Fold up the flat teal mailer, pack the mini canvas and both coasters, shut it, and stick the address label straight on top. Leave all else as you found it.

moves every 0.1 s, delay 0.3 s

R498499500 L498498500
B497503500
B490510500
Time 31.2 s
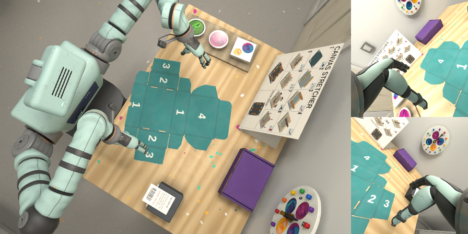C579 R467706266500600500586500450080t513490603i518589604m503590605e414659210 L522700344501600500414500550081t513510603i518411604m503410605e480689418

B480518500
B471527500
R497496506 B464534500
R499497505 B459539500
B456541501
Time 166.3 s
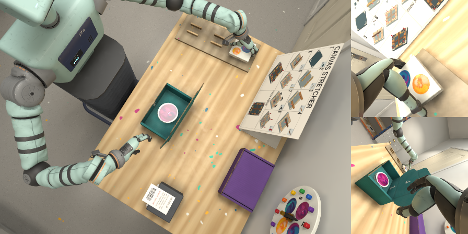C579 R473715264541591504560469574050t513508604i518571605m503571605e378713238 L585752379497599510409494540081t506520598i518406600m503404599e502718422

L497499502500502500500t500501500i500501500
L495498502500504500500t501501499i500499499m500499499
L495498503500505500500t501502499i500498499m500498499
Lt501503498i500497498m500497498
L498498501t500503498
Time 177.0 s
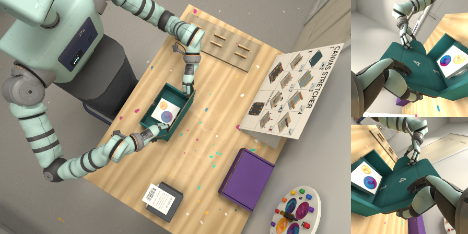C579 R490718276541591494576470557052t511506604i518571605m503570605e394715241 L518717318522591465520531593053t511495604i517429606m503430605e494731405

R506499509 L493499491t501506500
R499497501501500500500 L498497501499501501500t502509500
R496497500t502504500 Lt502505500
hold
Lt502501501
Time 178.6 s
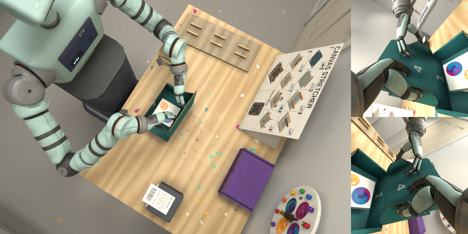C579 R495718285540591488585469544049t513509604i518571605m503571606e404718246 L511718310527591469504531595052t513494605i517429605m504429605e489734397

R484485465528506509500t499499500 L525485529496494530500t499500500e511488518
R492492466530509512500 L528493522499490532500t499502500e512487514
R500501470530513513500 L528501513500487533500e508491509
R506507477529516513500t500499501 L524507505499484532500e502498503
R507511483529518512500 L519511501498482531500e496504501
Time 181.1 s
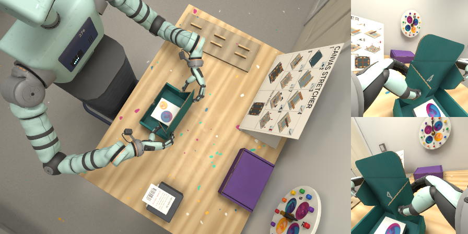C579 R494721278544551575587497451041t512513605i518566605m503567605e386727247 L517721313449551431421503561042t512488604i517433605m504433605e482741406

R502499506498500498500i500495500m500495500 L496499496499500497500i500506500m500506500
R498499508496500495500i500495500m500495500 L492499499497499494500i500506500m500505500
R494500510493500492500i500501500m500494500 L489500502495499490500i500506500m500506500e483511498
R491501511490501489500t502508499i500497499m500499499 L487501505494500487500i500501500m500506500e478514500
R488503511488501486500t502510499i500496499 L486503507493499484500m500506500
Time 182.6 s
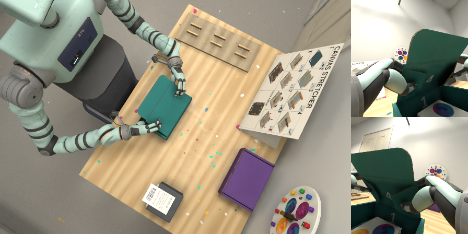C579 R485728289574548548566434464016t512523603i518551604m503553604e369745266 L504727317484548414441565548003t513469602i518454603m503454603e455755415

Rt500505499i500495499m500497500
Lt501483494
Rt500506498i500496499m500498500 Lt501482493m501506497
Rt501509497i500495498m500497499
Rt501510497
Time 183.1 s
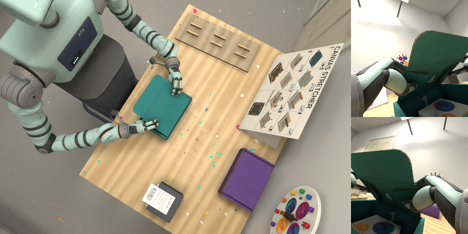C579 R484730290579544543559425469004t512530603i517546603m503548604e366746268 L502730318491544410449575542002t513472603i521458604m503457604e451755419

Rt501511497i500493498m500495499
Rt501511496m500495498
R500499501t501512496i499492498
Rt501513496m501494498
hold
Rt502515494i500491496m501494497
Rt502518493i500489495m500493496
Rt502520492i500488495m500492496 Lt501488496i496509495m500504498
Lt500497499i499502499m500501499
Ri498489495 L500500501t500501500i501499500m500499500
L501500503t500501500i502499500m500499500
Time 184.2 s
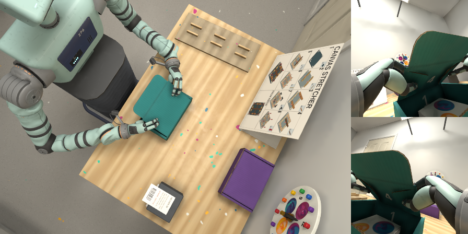C579 R484731290579544543559425469002t512530603i518544604m504546604e366746268 L502730318491544411449575542002t513473603i521459604m504457604e451755419

L502500505t500502500i501498500m500498500
L503501508t500502500i500498500m500498500
L505501512t500505500i502490500m500490500
L508501516t500512500i499482500m500486499
L510500519t500513500i497482499m500483499
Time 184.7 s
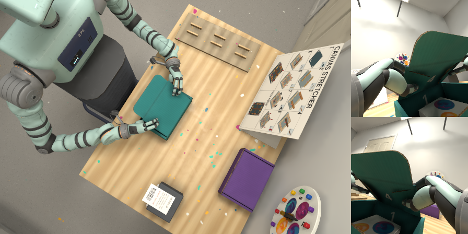C579 R484731290579544543559425469002t512530604i517544604m504545604e366746268 L503731319491544411449575542009t513476604i522455605m504454605e451755420

L512499522t500509500i497490500m500490500e505496515
L511495524502501499500t500500501i497498501m500497501e508493517
Rm500491495 L504482524507504497500t500495501i498501501e520487526
L493468519513508495500e538477531
L481458505523514491500e562462525
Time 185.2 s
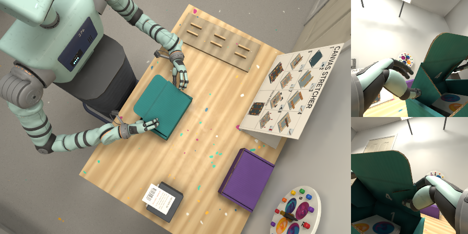C579 R484730290579544543559425469002t512530604i517544604m504545604e366746268 L508731328491544411449575542040t513489604i520436604m504436604e454753427

L470456492529518486500e579448509
L464463481526520480500e574446489
L460473473518522475500e558457470
L457485465506524471500e535480457
L455494459497525469500e517499450
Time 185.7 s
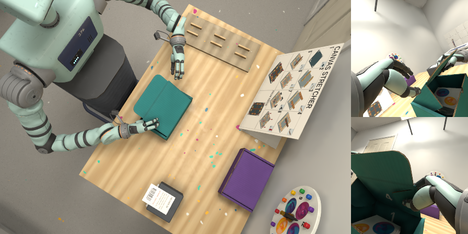C579 R484730290579544543559425469002t511530604i517544604m502545604e366745268 L501716334484572433470561573035t513485605i518437605m504437605e479737439

L455498457494526467500e509503446
L456498457493526467500e505500445
L455499457493527468500e503496445
Rm502490494 L458501462494523472500
L469508478496513484500
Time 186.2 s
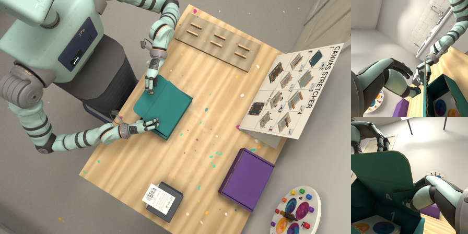C579 R484730290579544543559425469002t511530604i517544604m502545604e366746268 L480710316505583445536550579035t513484605i518437605m504437605e498726417

L480514493
L486518502
L490521504500501500500
Ri500491496 L495522503
Ri500494497 L499521500t503501500e488515509
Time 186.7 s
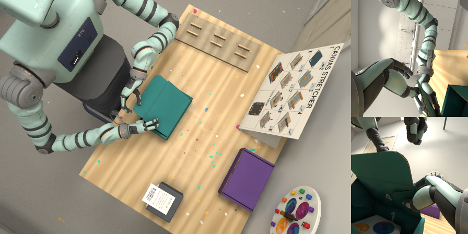C579 R484731290579544543559425469002t511530604i517544604m501545604e366745268 L463713301517574435574534558035t512485605i518437605m504437605e496727398

L503520498t504502500e489513507
Rt507523491i499498499m503488493 L506518496t504504500
R499497501500500500500 L510517494t504506501
L512514492t503508501
L514511491t500509501
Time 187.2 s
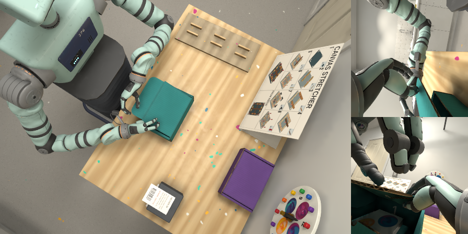C579 R484731290579544543559425470003t507527604i518539603m501546605e366746268 L461724301517574435574534558031t511480604i518437605m504437605e491734402

L514507492t498509501
Rt509524490m504487492 L509503495t496510501
Lt495510501
Lt494510501
Lt494509501
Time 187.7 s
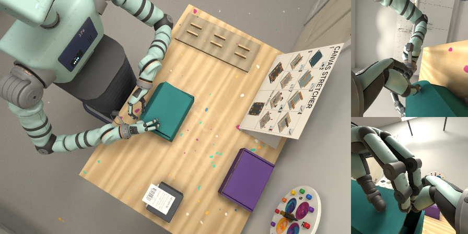C579 R484731290579544543558424470003t508528604i517541603m500547605e366745268 L467731297516574435574534558031t518481604i518437605m504437605e490735403

Rt507522491i500495498m504487492 Lt494508501
hold
Ri500493496
Lt497503500
Lt498502500
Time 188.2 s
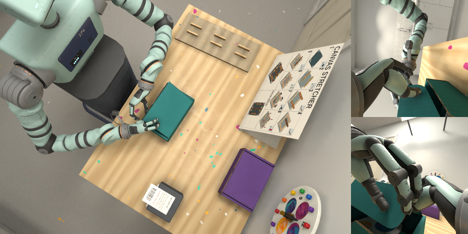C579 R484731290579544543558425470003t510529604i517543604m501546604e366746268 L468731297517574435574534558037t513487605i518437605m504437605e490734403

hold
L503500498499503500500t498501499
R498499501 L506500496499506500500t499500499
L505500497
R498501502500500500500 L502501499t498499500
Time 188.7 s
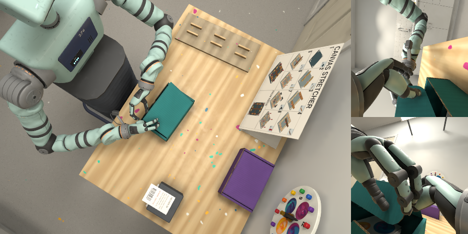C579 R484731290579544543558425470002t510529604i517543603m501545603e366746268 L468732297516574435575534557038t512488605i518437605m504437605e490735403

R497503503499500498500 L499504500
R496505503498500497500 L496507502
R495507504498500497500 L495509503t498499500
R495508504498500498500 L494509504
R497505503499500499500 L493505505
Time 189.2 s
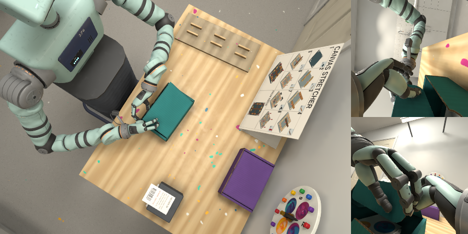C579 R484731290580542543556423471002t510529604i517543603m501545603e365746268 L469734296513574434577534554036t513486604i518437605m504437605e492733403

Rt505520491i500493498m503486492 L492498506
R499501501500500501500 L497482510t498499500
L504467514e514486503
Rt504520492i499491496m499489494 L512466511500501500500t499500500e517482502
L518476506t501500500
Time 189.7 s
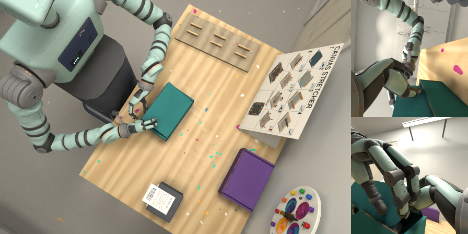C579 R482734291582540541553420473002t511530603i518544604m504546604e363746269 L466736299513574434577534554035t513485604i518437605m504437605e489736406

L524489498
Ri498493497m503487492 L527500492
L522508492
L513510496
L505506500
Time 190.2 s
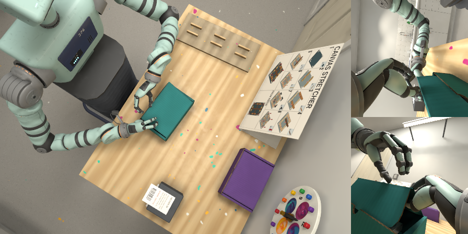C579 R482734291582540541553420473003t510529604i518543604m501546604e363746269 L475724302513574434577534553034t513483604i518437605m504437605e497728408

Rm500488493 L501501501
hold
Rm499489494 Lt502501500
Rm497491496
Rt503517494i500495498m497492496 L499499501
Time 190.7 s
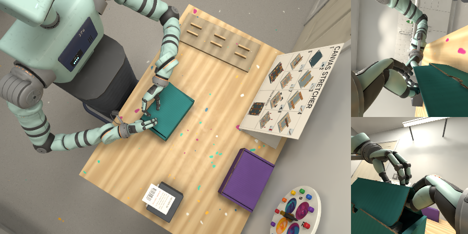C579 R482734291582541541554420473002t512529604i517544604m507545603e363746269 L480728300513574434577534553034t511483604i518437605m504437605e497728408

Rt501507498i500498499m499497499 Lt502501500
Rt500499500i500500499m501500500
Rt500499500i500501500m501501500 Lt503502501
Rt500498500i500502500m502502500
Rt501498499i500502500m502502499
Rt501497499i500507500m501505500 Lt503502500
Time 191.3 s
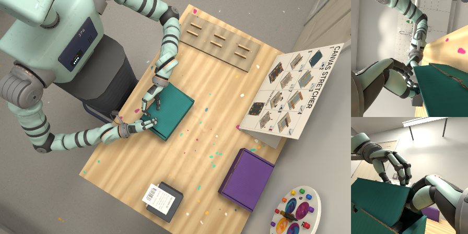C579 R482734291581541541554420473005t511528604i517545604m506546603e363746269 L480728300513574434578534553034t512484604i518437605m504437605e497728408

Rm500503500
R499498500 Lt504502500
R498498499t502500500m500499500
R496498498t502501500
R494498494t502502500
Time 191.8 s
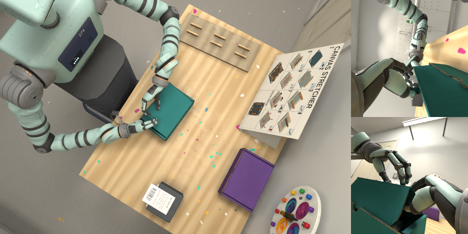C579 R482734291581541541554420473016t511522604i517549604m508552604e363746269 L480728300513574434578534553034t512484604i518437605m504437605e497728408

R492498490t501503500
R489499486t501504500
R486499482t500504500
R483498478 L498502502
R481497476t499500500i500503501m499500500 L497506503500501500500
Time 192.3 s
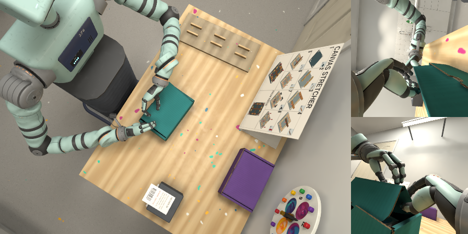C579 R479734287581541541554420473017t512522604i517550604m508552604e361743266 L480728300513574434578534553034t512484604i518437605m504437605e497728408

R484490480i500504502m498501501 L495511504t504503500
R489481487t500499500m497502501 L495516505
R491477490 L496516504
R492478491m498501500 L497515504t503501501
R495485495 L497512503
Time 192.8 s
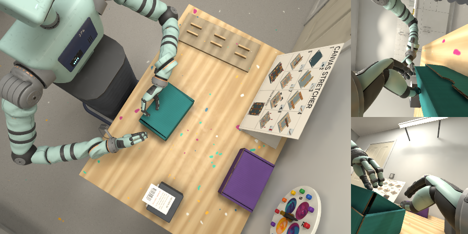C579 R471731275581541541554420473016t512524604i517552605m506553605e351733257 L479732301512574434578534552035t513485604i518437605m504437605e496729409

R498493499 L498510502t502500501
Ri500501500 L500505501t501500500
L500502501
Lt502501500
hold
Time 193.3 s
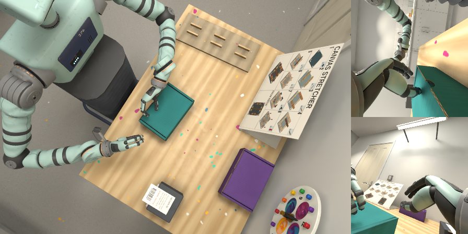C579 R468724272581541541554420473017t512524604i517554606m504554605e348727253 L478739302512574434578534552035t513485605i518437605m504437605e492733411

Lt503501500
hold
R500497500t500497501i500503500m500503501 L500499500t502498500i500502500m500502500
R499486497500501501500t500495501i500505500m500505501 L502487501501498503500t501497500m500501500e502498498
R498476492499503502500m500505500 L506473504502494506500t501489498i500506499m500503499
R495486478496509507500 L513474510504487513500t501481495i499512497m500506498
R493503463493515512500 L520485516507481520500t499501500i500501500m500501500
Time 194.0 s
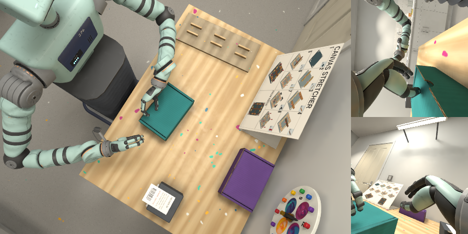C579 R468723272581541541554421473021t512523604i517556606m504556605e348727253 L478739302512575434578534553033t513484605i518438605m504438605e492733411

R492511456492518515500 L523492519508477524500
R493513454492520516500 L525494519509476525500
R493514453492520516500 L525494518509476525500i500497501e501496515
R493514452492520515500 L525494518509476524500e501495514
R493513451492520515500 L525495519509477524500e503492514
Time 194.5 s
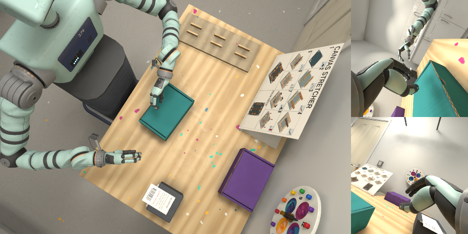C579 R466722256579557521561427468028t512519605i517560606m504560605e345726254 L486730308507583445548546575022t513477603i518443605m504441604e495729417

R493512454492519515500 L525495519509477525500e505490513
R495507471495513511500 L526495519509476525500e506488512
R498502490 L526495519509476524500e507485512
R499499499 L525495519509476524500e508483511
L523495519509477523500e508483510
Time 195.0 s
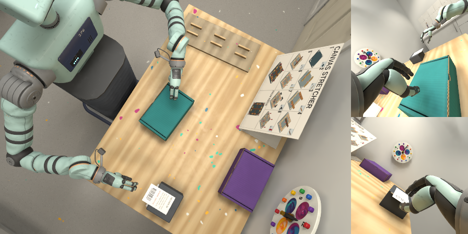C579 R462730229561578486566440455028t512519605i517560606m504560605e349729255 L500728318486590459489539591029t512481604i518440606m504440605e497725425

L514496513506486515500
L505498505502495506500
hold
hold
R507512496496501493500
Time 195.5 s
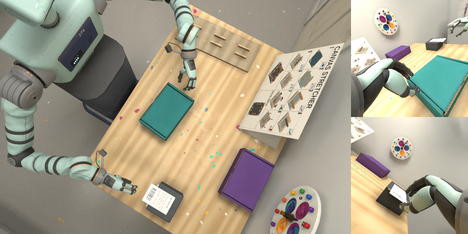C579 R461731226557580482566442452028t512519605i517560606m504560605e350730254 L512726328465586463442510581029t512481604i518440606m504440605e500717431

R515524492492502487500
R518522491492503487500
R519515491493502489500
R518509492495501492500
R515504492497501494500
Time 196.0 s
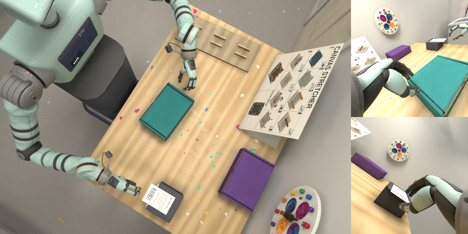C579 R466737223566571475558431455028t512519605i517560606m504560605e353737261 L512726328464586463442510581029t512481604i518440606m504440605e500717431

R513502492498501496500
R512501493498501497500
R508499497
R502499499
hold
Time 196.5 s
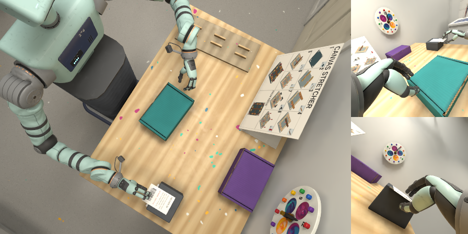C579 R476741218574560469548422460028t512519605i517560606m504560605e364745268 L512726328464586463442510581029t512481604i518440606m504440605e500717431

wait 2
R499498501
Rt500508499i500494499m500495500
hold
Ri500494500m500495500
Rt500504500i500496500m500495500
Rt500503500i500496500m500495500
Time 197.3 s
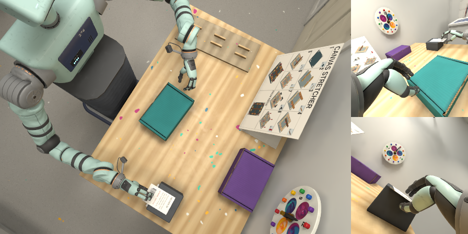C579 R477742217574560469547421460026t512520605i517559606m504559605e367746268 L512726328464586463442510581029t512481604i518440606m504440605e500717431

Rt500503500i500495500m500495500
Rt500504500i500496500m500495500
Rt500504500i500495500m499500500
Rt500504500i500495500m500500499
Rt500499500i500495500
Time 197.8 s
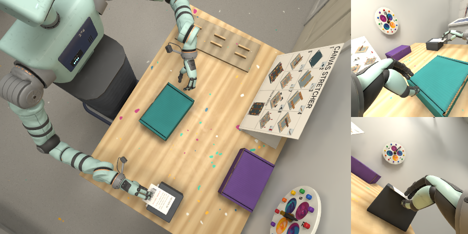C579 R477741217574560469547421460010t512528604i517550605m504551605e367746268 L512726328464586463442510581029t512481604i518440606m504440605e500717431

Rt501502499i500498499m500498499
Rt501508497i500496497m500497499
Rt502513496i500493497m500495499
Rt501513496i500492497
Rm500494498
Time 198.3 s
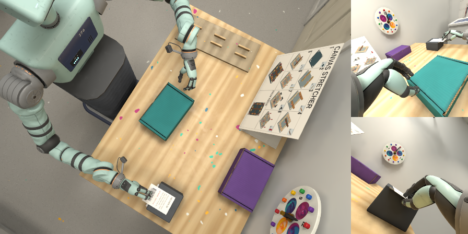C579 R477741217574560469547421460006t512530605i517546606m504551605e367746268 L512726328464586463442510581029t512481604i518440606m504440605e500717431

Rt501509496m500493497
R498495501t501508497i499491496
R495485503
R490474505
R485463508t501508497
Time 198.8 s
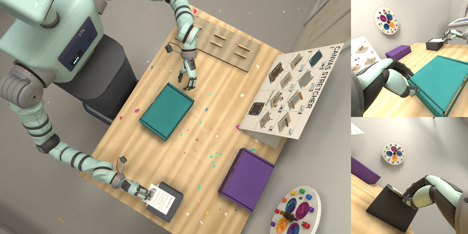C579 R477741217574559468546421460000t513535603i518546605m503550605e367746268 L512726328464586463442510581029t512481604i518440606m504440605e500717431

R485456510501500501500
R488451512502499503500
R502458519502498503500
R522474531501497502500e527497490
R536486540500497502500
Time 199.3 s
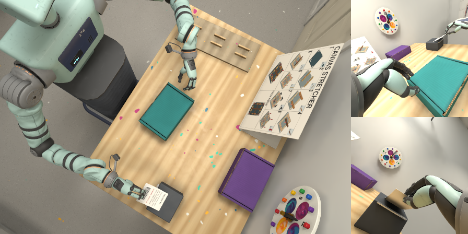C579 R473729220574560469547421460000t513536603i518544604m503546604e362742264 L512726328464586463442510581029t512481604i518440606m504440605e500717431

R541492542500496501500
R542494543501496501500 L505498490500498500500
R541495543501496501500 L514498471500493500500
R541496542500496500500 L521499457500490499500
R541496541500496500500 L523499452500489499500
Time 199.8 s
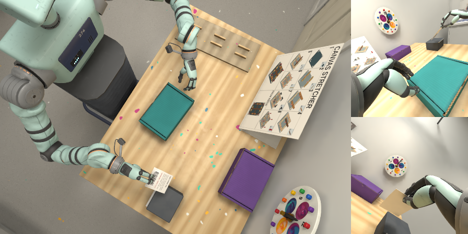C579 R484714237572564474553425460000t513536603i518544604m503546604e377741260 L512726327464586463442510581029t512481604i518440606m504440605e500717431

R541496541501496501500e543496520 L523499452500489500500
R541495543501496501500e541493520 L522499453500489500500
R530495534500497500500e531494516 L517498465500491499500
R513497516e514497507 L507498484
hold
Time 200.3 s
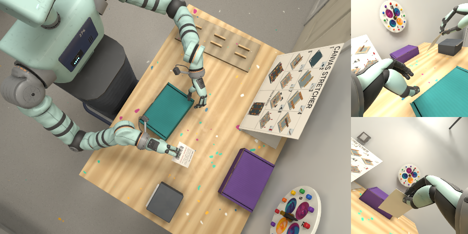C579 R508712260572566479557426463000t513536603i518544604m503546604e402743272 L524726305470586458429509570029t512481604i518440606m504440605e504716409

hold
hold
hold
L500499500
R499499499 L500499500
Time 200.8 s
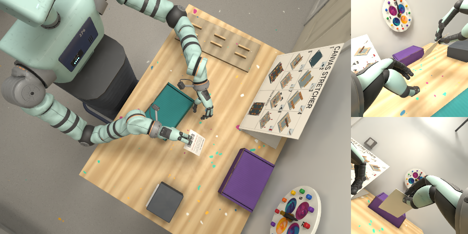C579 R516711269573566481558426465000t513536603i518544604m503546604e410742276 L528726296474586456424510565029t512481604i518440606m504440605e505715399

R498499499
R498499500
hold
hold
B498503498
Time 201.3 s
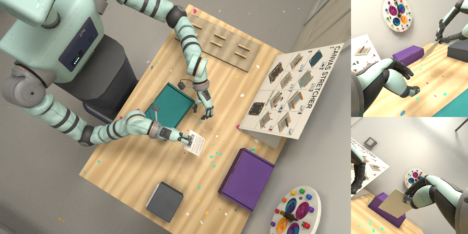C579 R516712269573566481558426465000t513536603i518544604m503546604e410742276 L529726296474586456424510565029t512481604i518440606m504440605e504715399

B494510493
B487521486
B480532480
B475541474
B472547469
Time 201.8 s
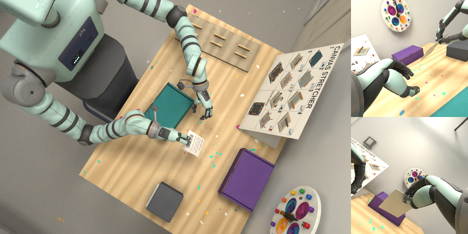C579 R515712269573566481557427463000t513536603i518544604m503546604e409742278 L527727296474586457425510566029t512481604i518440606m504440605e505715400

B469551466
B468553466
B468553466
B470549468
L500499501 B474543472
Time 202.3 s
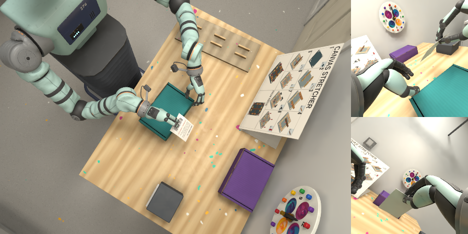C579 R503711287570566472553426458000t513536603i518544604m503546604e400742304 L519726312469586460433510574029t512481604i518440606m504440605e508715416

B479535477
B484526483
B491515491
hold
hold
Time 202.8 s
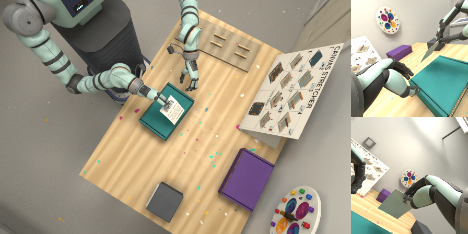C579 R495711304566566465548426453000t513536603i518544604m503546604e394742333 L514726328465586463441510580029t512481604i518440606m504440605e513715431

hold
hold
hold
hold
hold
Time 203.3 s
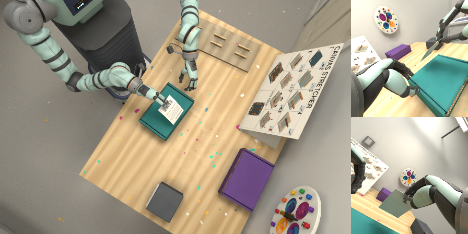C579 R494712304566566465548427451000t513536603i518544604m503546604e393742337 L513727327465586464442510581029t512481604i518440606m504440605e514715434

hold
R495513499499501497500
R492525500497503494500
R492526502498502495500
R493523504 L498499499
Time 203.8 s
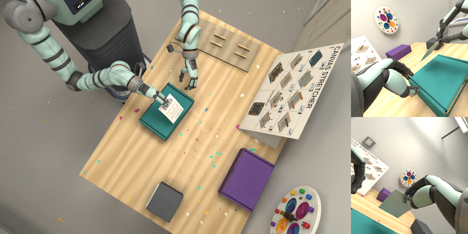C579 R494712305567565464547426452000t513536603i518544604m503546604e393742337 L513727328464586464442510581029t512481604i518440606m504440605e514715434

R491522507 L494505486
R488522509 L489511472
R487522508 L485513467
R488522508e484507511 L483513467
R491520507e485504505 L482512470
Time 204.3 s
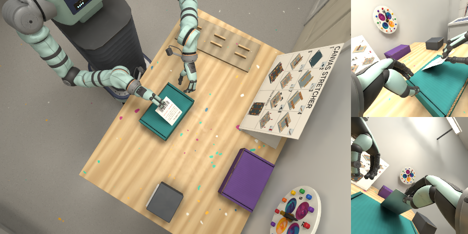C579 R490726307569561461542423452000t513536603i518544604m503546604e384749345 L512729324464586464442510581029t512481604i518440606m504440605e513715432

R493516505e488501499 L481511473
R496509504e494500497 L482512477
Re499500498 L485513482
L491512490
L495511497
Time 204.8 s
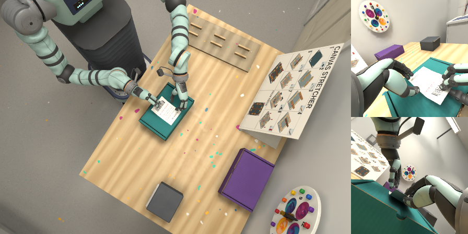C579 R485738310569561461542423452000t513536603i518544604m503546604e376752350 L502736307464586464442510581029t512481604i518440606m504440605e504715416

L497509500
Lm499499502
R500498500 Lt499501501i500501500m499498502
Lt499496500i500505499m499500501
Rt501506498i499494498 Lt500490498i500508498m500501500
